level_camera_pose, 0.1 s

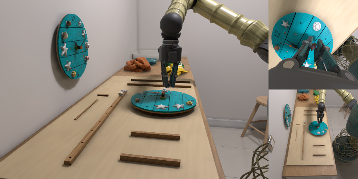R 143 221 862, -1 100 0, 100 1 9, 16. Base. Camera 317, 0 28 96, 100 1 0
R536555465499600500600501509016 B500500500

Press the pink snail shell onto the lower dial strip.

R544557466500600500600500500009
